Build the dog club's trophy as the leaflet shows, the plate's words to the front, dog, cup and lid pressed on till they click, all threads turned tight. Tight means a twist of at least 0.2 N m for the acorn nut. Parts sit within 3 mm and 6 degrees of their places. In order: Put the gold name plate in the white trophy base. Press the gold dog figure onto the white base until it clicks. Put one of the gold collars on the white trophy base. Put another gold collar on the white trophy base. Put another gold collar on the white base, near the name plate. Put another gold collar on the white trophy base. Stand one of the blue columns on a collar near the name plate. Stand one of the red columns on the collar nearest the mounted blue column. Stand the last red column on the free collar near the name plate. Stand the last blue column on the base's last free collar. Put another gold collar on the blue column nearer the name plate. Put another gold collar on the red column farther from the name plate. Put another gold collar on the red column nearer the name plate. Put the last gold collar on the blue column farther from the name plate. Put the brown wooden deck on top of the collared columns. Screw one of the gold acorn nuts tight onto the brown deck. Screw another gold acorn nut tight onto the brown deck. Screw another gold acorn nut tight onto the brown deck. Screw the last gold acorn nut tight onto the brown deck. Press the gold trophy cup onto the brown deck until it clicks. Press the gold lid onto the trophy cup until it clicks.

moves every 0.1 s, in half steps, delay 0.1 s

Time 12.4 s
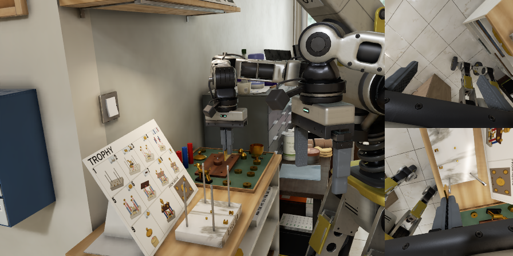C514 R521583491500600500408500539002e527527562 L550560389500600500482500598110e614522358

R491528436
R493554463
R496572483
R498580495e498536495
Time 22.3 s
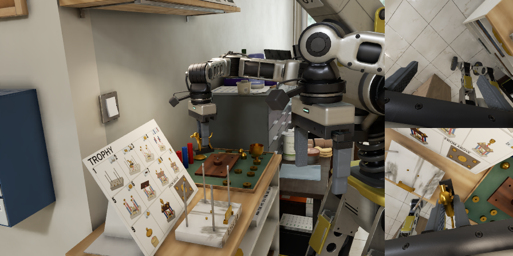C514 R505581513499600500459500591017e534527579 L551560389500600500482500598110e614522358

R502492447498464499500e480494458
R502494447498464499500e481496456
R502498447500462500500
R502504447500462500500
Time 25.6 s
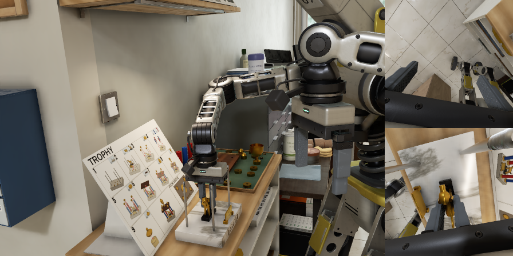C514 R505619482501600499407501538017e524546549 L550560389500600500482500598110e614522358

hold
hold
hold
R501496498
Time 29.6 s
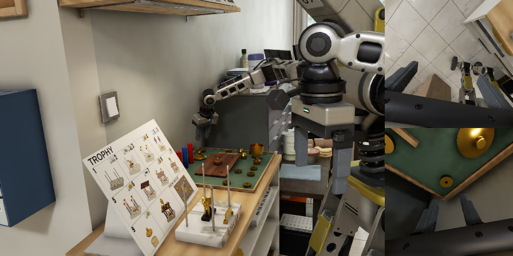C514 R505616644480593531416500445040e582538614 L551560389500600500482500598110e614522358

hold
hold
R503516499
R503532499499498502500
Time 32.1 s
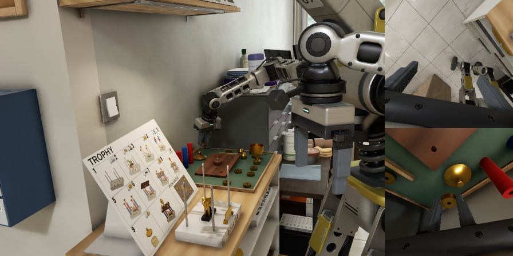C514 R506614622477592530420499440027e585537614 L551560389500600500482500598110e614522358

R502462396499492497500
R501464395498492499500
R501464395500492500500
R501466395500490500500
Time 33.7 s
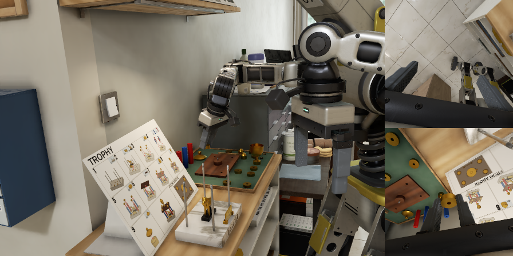C514 R507589528470593523439500421027e538535586 L551560389500600500482500598110e614522358

R501490389500490500500e450492403
R503492389498490499500
R503494389498490499500
R501496389499490502500
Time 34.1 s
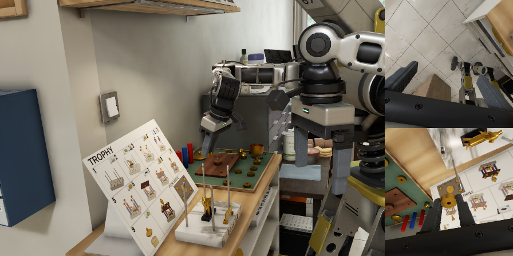C514 R507587504469593521445501417027e527534564 L551560389500600500482500598110e614522358

R501498389499490502500
R501498389498490499500
R502498391498492499500
R502498402499492502500
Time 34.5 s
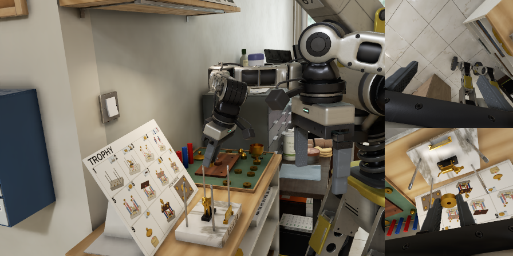C514 R507586479468593519451500413027e523534541 L550560389500600500482500598110e614522358

R501500416499492502500
R499510448
R499520476
R498516493
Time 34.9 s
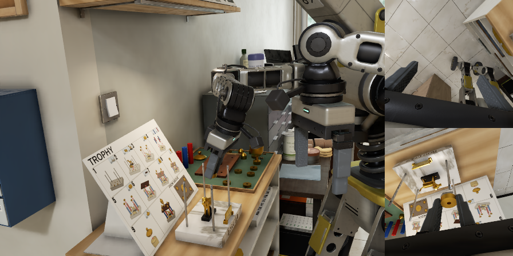C514 R508586462467593517455500411027e525535524 L551560389500600500482500598110e614522358

R499504497500498500500
R500500500
hold
hold
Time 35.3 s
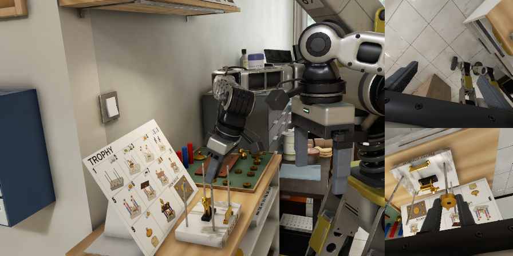C514 R507588461466593517456500410027e525536523 L551560389500600500482500598110e614522358

hold
R501508503498500499500
R501518503
R499522502
R500518500
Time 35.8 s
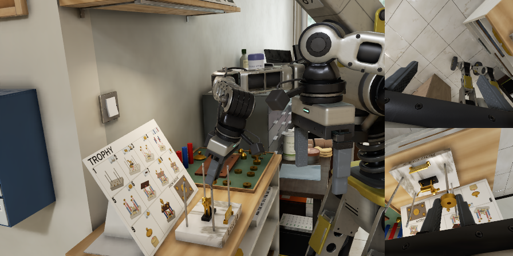C514 R508590461467593516456500410027e525537524 L551560389500600500482500598110e614522358

R500510500
hold
hold
R500522500
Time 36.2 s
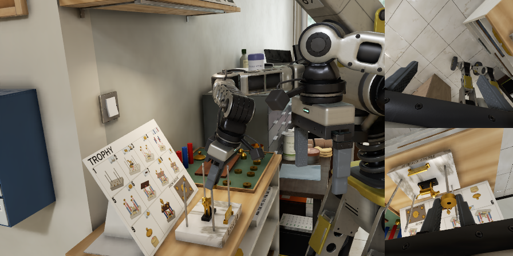C514 R507593461466593516456499410027e525538524 L551560389500600500482500598110e614522358

R500548500e501516496
R500574500
R500592500
R500600500499500502500
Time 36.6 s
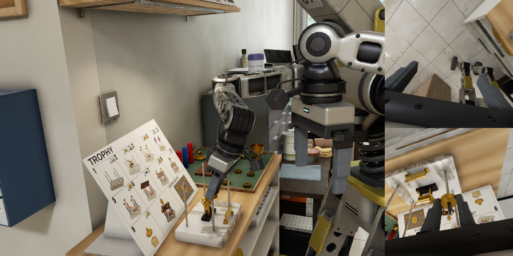C514 R507602461467593516456500410027e525542523 L551560389500600500482500598110e614522358

R500594500
R500572500
R500546500
R500522500
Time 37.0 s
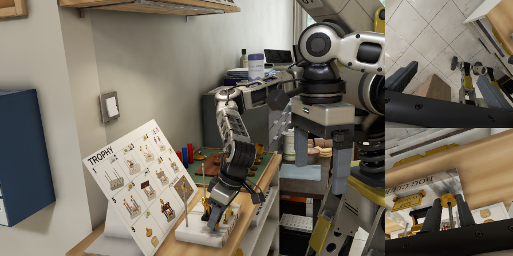C514 R507622461466593516455499411027e527553522 L551560389500600500482500598110e614522358

hold
hold
R500500500500500500515
hold
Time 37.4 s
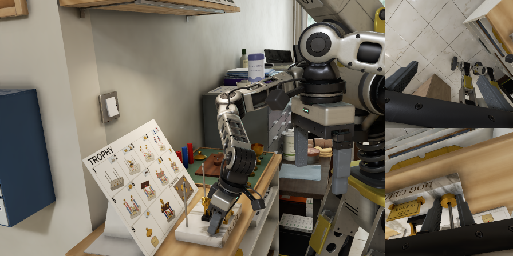C514 R507625461466593516456499410027e528554522 L551560389500600500482500598110e614522358

hold
hold
R500496500
R500476500
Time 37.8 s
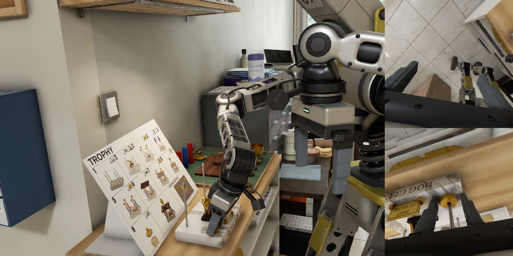C514 R507625461466593516456499410042e528554522 L551560389500600500482500598110e614522358

R500454500
R500426500
R500402500e488444508
R500392500
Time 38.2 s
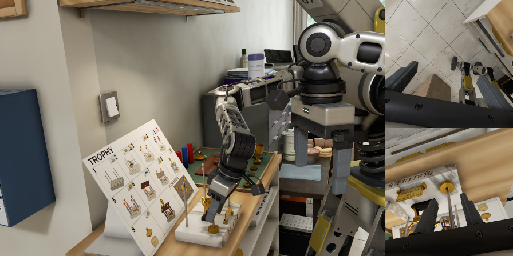C514 R507612461466593516456499410042e527550523 L550560389500600500482500598110e614522358

R502394501
R502410505501504498500
R503430514501510498500
R513462537500524500500e496474522
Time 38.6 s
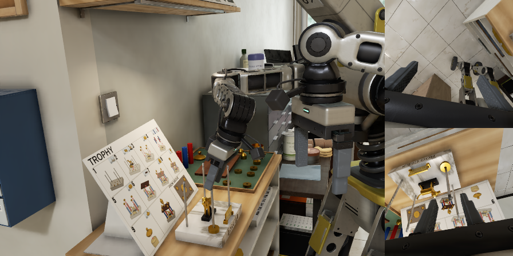C514 R508591462467593516454499411042e525538524 L551560389500600500482500598110e614522358

R523486563500542500500e494466536
R531500585500556500500e495456545
R536506600500566500500e498450559
R540508606501570498500e500466566
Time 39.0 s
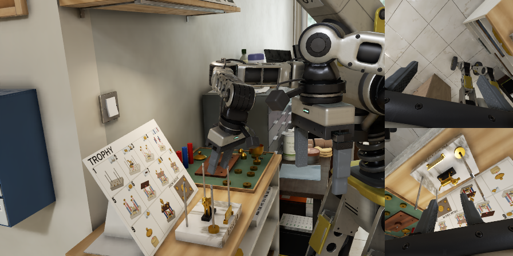C514 R513588477473593526427498431042e524530532 L551560389500600500482500598110e614522358

R541508604501570498500e503474570
R541510604501570498500e506482578
R541512602501570498500e509496585
R541516602501570498500
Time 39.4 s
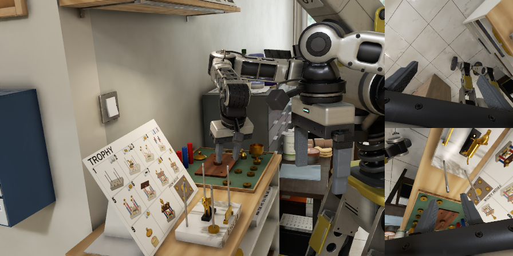C514 R522589499490593535403499477042e524524548 L551560389500600500482500598110e614522358

R542518600503570499500
R544522601501570498500
R543524599500570500500
R541526598501570498500
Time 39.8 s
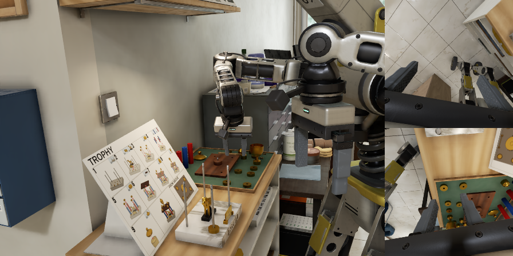C514 R532593521510593535404499529042e529526569 L550560389500600500482500598110e614522358

R542528596501570498500e567516604
R540530595500568500500
R540530595500568500500
R541534593501568498500
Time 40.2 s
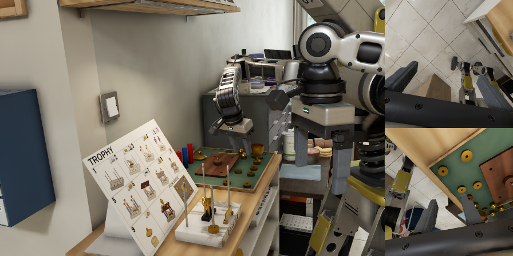C514 R540600542526593525432499573042e544531592 L550560389500600500482500598110e614522358

R538536590501566498500
R531542579500558500500
R523548563502546501500
R513552537502526501500
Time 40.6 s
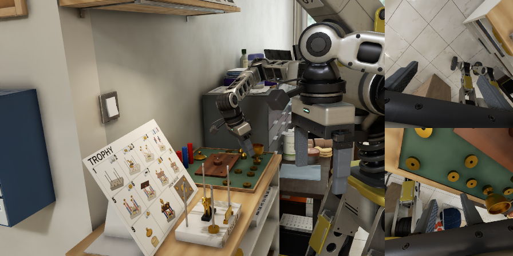C514 R548608561536593510473500596042e568536609 L551560389500600500482500598110e614522358

R505548515500510500500
R502528505
hold
R500500500502500501500 L500500500
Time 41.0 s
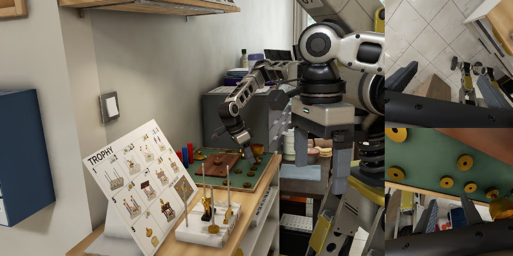C514 R550616564537593507481500598042e573538611 L550560389500600500482500598110e614522358

hold
R498500499500500500500
R500502500
R498514499
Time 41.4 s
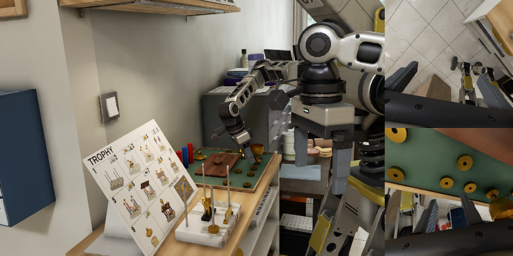C514 R549616564536593508481499598042e572538611 L550560389500600500482500598110e614522358

R498530499498500499500
R500546500
R500554500
R498548499
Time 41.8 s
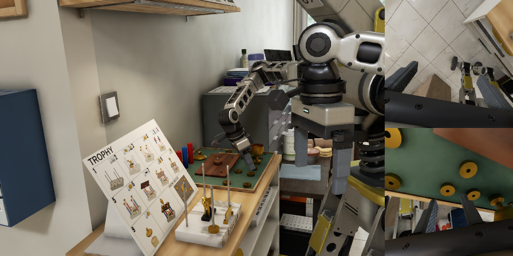C514 R549624564537593507481500598042e570539610 L550560389500600500482500598110e614522358

R500534500
R500516500
hold
hold
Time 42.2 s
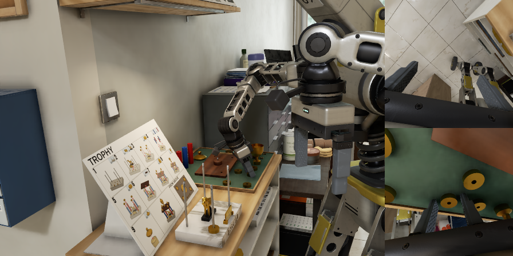C514 R549630564537593507481500598042e566541608 L550560389500600500482500598110e614522358

R500500500500500500481
hold
hold
hold
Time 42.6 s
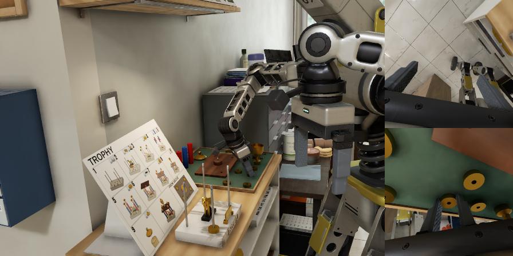C514 R549630564537593507481500598027e566541608 L550560389500600500482500598110e614522358

R500496500500500500495
R500480500
R500464496
R497460481500506500500
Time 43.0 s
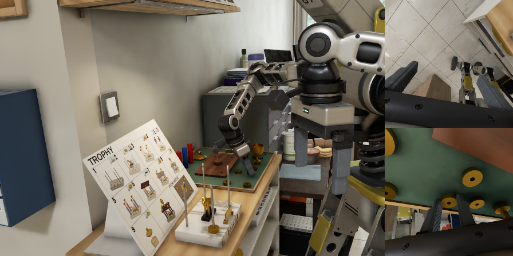C514 R549627564537593507481500598027e567540609 L550560389500600500482500598110e614522358

R491462462500512500500
R484466436500518500500
R478468414500524500500e439490469
R471468405499530497500
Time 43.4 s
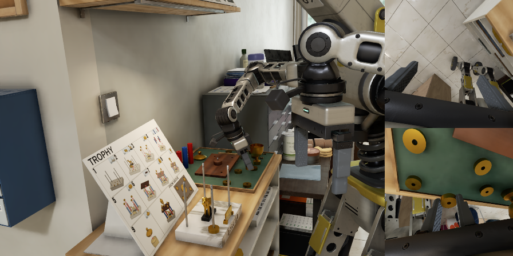C514 R547619553537593503492500600027e564539607 L550560389500600500482500598110e614522358

R465466404498532499500
R460466405498530499500
R457466408500530500500
R452466410500532500500
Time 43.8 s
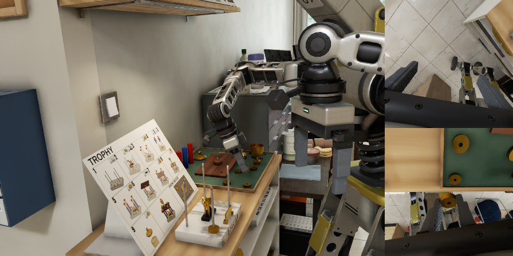C514 R538612532537593494515500599027e550537598 L550560389500600500482500598110e614522358

R446466412499532502500
R441466416499530502500e456486444
R440466418497530501500e456486442
R437466419498530499500e461486442 Le502496501
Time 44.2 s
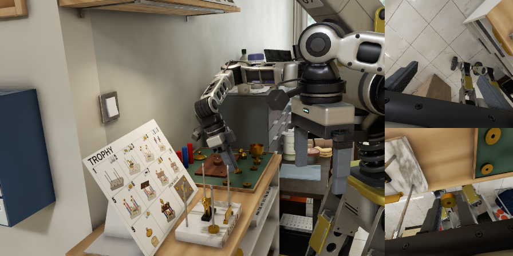C514 R526604513535593486538500593027e538535586 L550560389500600500482500598110e614522358

R436468421500530500500
R435468420499530502500
R435466419499532502500
R437466419499532502500
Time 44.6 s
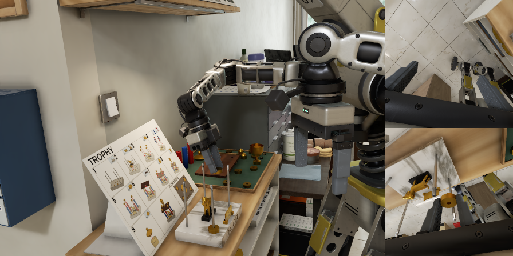C514 R512597496531593478558500582027e530533572 L550560389500600500482500598110e614521358

R436466421499530502500
R435466420499530502500e483482424
R436468423500530500500
R445472433500526500500
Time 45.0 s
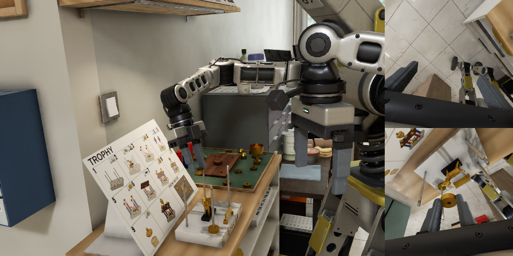C514 R498589478525593472575500566027e525530556 L550560389500600500482500598110e614521358

R457480446499520502500
R472498467499514502500
R486514486
R495514496
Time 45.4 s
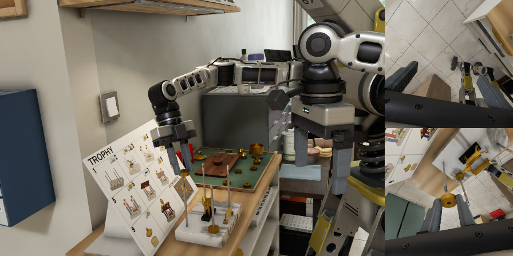C514 R490587468521593469583500555027e523530542 L550560389500600500482500598110e614521358

hold
hold
hold
R499510502
R497520501
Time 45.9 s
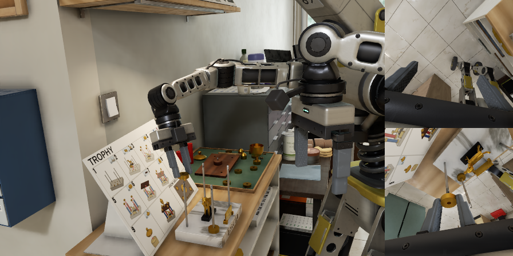C514 R490588468520593469583500555027e523531542 L550560389500600500482500598110e614521358

R498524499
R501520498
hold
R500504500
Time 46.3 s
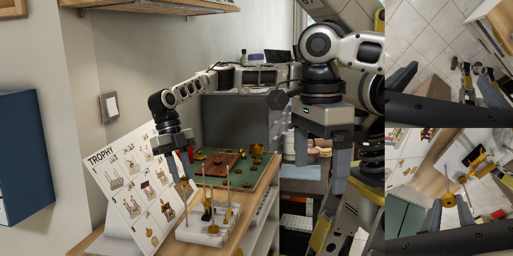C514 R490592468521593469583500555027e523533541 L550560389500600500482500598110e614521358

R499500502
hold
hold
hold
R500522500
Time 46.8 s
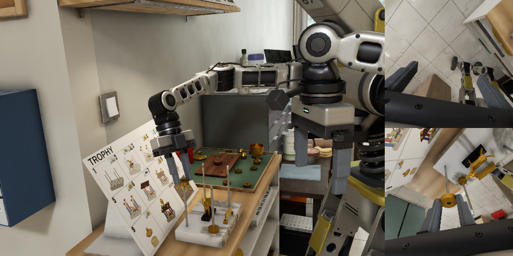C514 R490593468520593469583500555027e523533541 L550560389500600500482500598110e614522358

R500548500
R500576500e498536488
R500594500e501542486
R500600500500502500500
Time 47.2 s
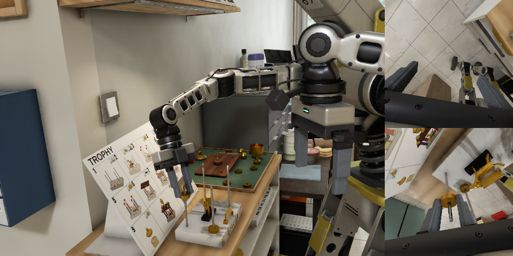C514 R490605468521593469583500555027e523538540 L550560389500600500482500598110e614522358

R500594500
R500572500
R498546499
R500522500
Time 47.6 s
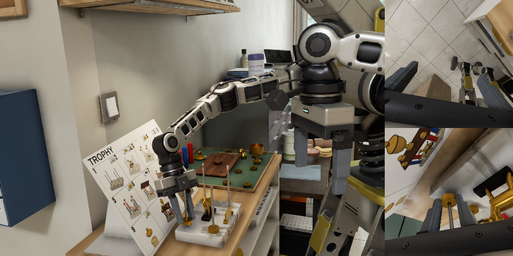C514 R490623468521593469584500555027e524549536 L550560389500600500482500598110e614521358

R500506500
hold
hold
R500500500500500500515
hold
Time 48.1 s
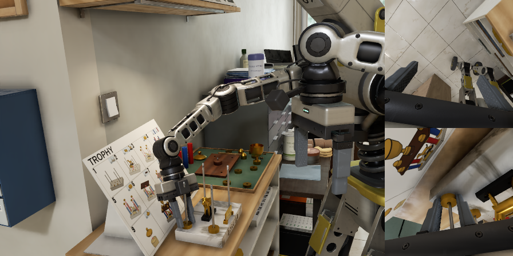C514 R490625468520593469584500555030e525551536 L550560389500600500482500598110e614521358

hold
hold
R500496500
R500478500
R500454500
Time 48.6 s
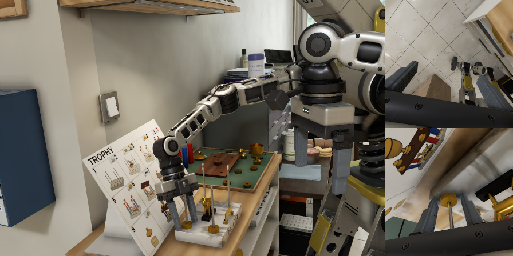C514 R490624468520593469584500555042e525551536 L550560389500600500482500598110e614521358

R500426500e492454516
R500406500e493442519
R500394500e494440515
R500394500e499442513
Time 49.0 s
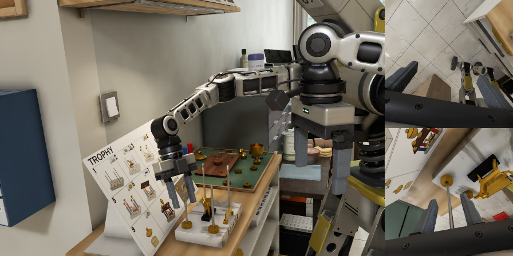C514 R489607468520593469584500555042e523542539 L550560389500600500482500598110e614521358

R503410503500498500500
R507432509500494500500
R520464525501486498500
R534496544501476498500
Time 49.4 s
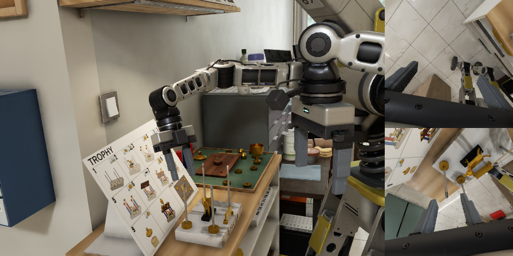C514 R491589470521593469582501557042e523531542 L550560389500600500482500598110e614521358

R550518565500466500500
R561528580500458500497
R565532586501456498500e516506575
R565532586501454498500
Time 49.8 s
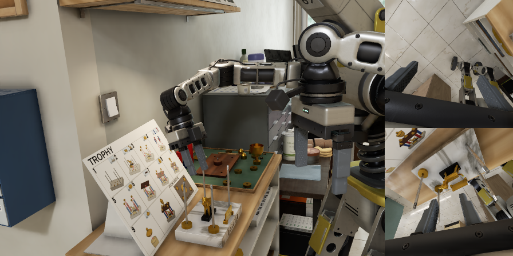C514 R500592482527593475567501574039e525532556 L550560389500600500482500598110e614521358

R565532586501454498500
R566532588501454498500
R564532588500454500500
R564532588500454500500
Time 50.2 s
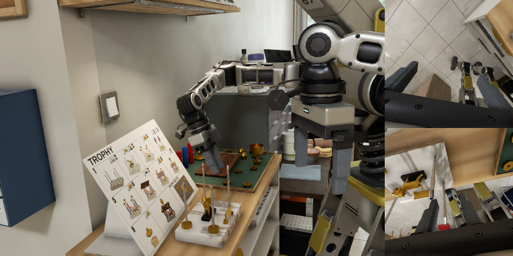C514 R517600503535593487534501594039e530534571 L550560389500600500482500598110e614522358

R564532588501454498500e532506556
R562532587501454498497e536504555
R562532587503456499497e539504554
R562532587503456499500
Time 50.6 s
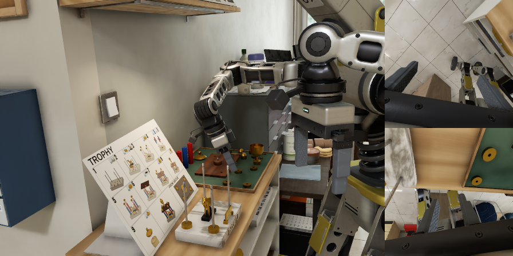C514 R531607523537593500500501600036e537535584 L550560389500600500482500598110e614521358

R555528578500458500500
R547526566500464500500
R532526545500478500500
R515526521501490498500
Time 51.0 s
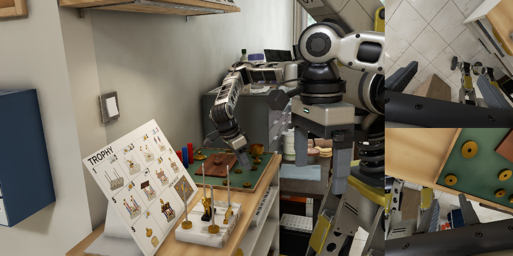C514 R542613538535593510471500596036e547537595 L550560389500600500482500598110e614521358

R504518506
R499506502
hold
hold
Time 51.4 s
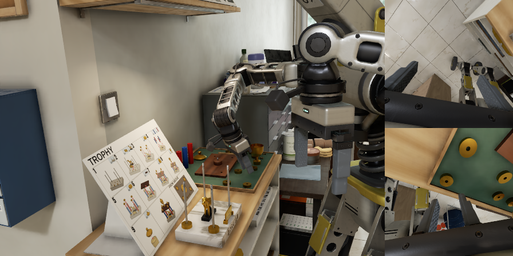C514 R543616540536593511469500595036e548539596 L550560389500600500482500598110e614521358

R500514500
R498532499
R500548500502498501500
R500554500
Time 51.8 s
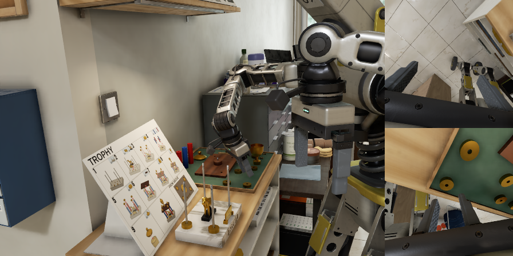C514 R543621540536593512469500595036e547540596 L550560389500600500482500598110e614521358

R500546500499500502500e491514490
R500532500e494506493
R500516500
hold
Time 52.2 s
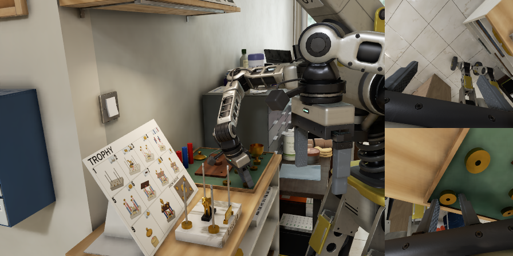C514 R543629540535593512468500595036e545543593 L550560389500600500482500598110e614521358

hold
R500500500500500500487
hold
hold
